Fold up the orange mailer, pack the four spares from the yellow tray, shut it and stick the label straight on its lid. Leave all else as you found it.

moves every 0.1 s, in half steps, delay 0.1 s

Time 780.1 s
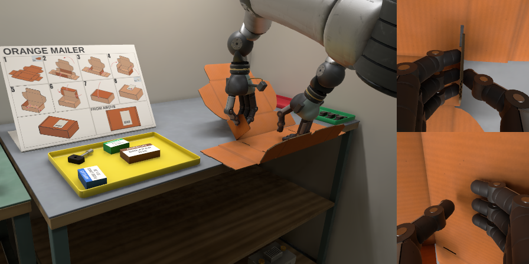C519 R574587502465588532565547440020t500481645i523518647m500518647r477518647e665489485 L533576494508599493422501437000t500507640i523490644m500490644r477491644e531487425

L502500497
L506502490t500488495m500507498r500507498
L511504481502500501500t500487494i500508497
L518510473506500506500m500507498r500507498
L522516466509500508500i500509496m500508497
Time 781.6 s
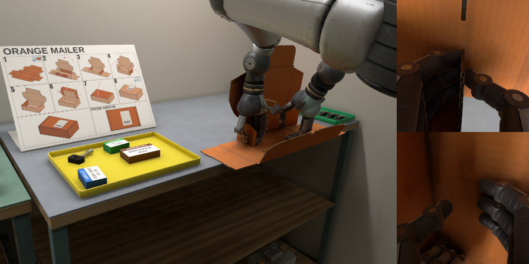C519 R576582503466588533562547438032t500478645i523530649m500527649r477529648e669486485 L540588485501600502422503437000t500507641i523491644m500492645r477492644e516490418

R582496566492546507500t500495500i500497498m500499498r500497499e558504496
R583502569492546507500t500493500i500499499m500502498r500500499e553510496
R583506569491546508500m500503499e551514495
R580504569492546507500t500498500i500499500m500501500r500500499e542510494
R552504569494542506500t500496500i500503500m500503500r500502500
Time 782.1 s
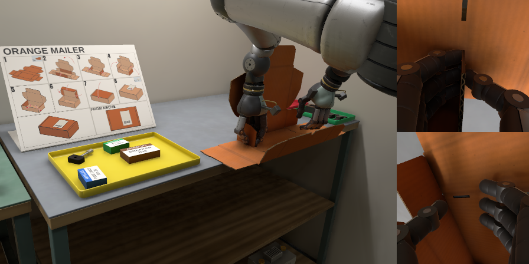C519 R598581522475589538527544414039t500471645i523528647m500528646r477528647e684488483 L540588485501600502422502437000t500507641i523492644m500492645r477492644e517490419

R517504570495534504500t500494500i500505500m500505500r500505500
R480506571495528504500
R455506566496522502500i500504500
R465502540
R487500511500504500500
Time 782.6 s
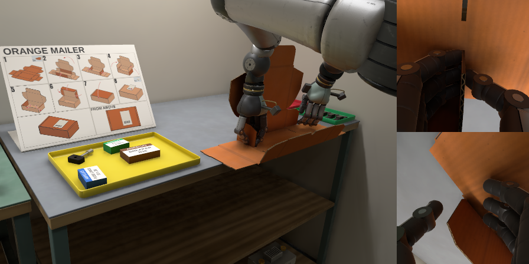C519 R596583541483591539501540408049t500466645i523532647m500533647r477532646e673491486 L540588485501600502422502437000t500507641i523492644m500492644r477492644e517490419

hold
hold
L501528494491500495500t500488495i500507498m500506498r500506498
L501532494484500488500t500491497i500505499m500505499r500505499
L501536494482502487500t500493497i500504499m500504499r500504499
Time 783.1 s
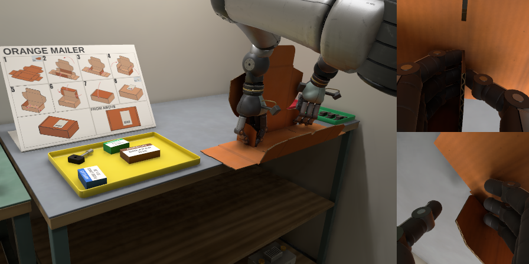C519 R596583541483590539500540408050t500466645i523533647m500533647r477533646e673492486 L540588485504600499423502437000t500507641i523491645m500492644r477492644e518491420

L502540492481502489500t500494498m500503499r500503500
Lt500494498i500503499m500501500r500501502
L500540488489500496500
Lt500495499r500500503
Li500502500
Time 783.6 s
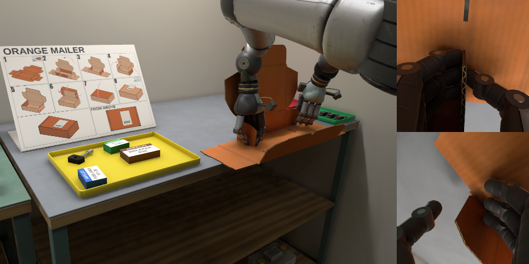C519 R596583541483590539500540408050t500466645i523533647m500533647r477533646e673492486 L541588486509599492422503437000t500509641i523491645m500493644r477494642e522493422

R493500496 Lr500499503
R472502477502498501500 Lm500500501
R457502454501496503500
R485500443499490502500e515492497 Lt500496499i500502499
R522498441497478501500e555488493
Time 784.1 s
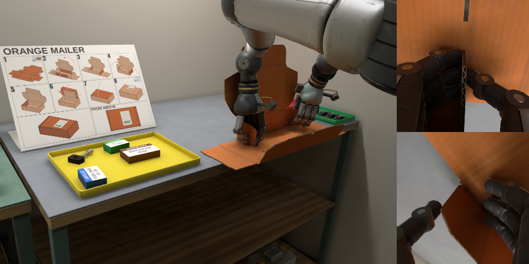C519 R591583534481590539502540409050t500466645i523533647m500533647r477533646e672491486 L541588486509599492422502437000t500509641i523491646m500493644r477494642e522493422

R532498433494464499500e566488490
R517498427491452495500
R491498428491448492500
R468500435494450490500t500501500
R446500457501456491500
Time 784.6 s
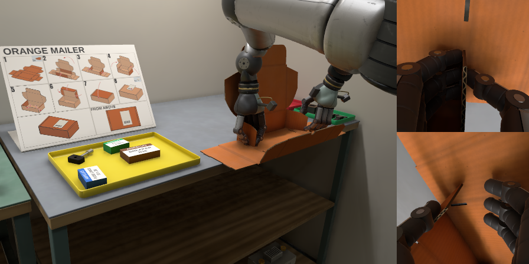C519 R594582514471593523542534416051t500464645i523533647m500533647r477533646e682488484 L541588486509599492422502437000t500509641i523491645m500493644r477494641e522493422

R432500482505464491500t500502500
R433500500508480493500
R445500512509494496500
R468500512
hold
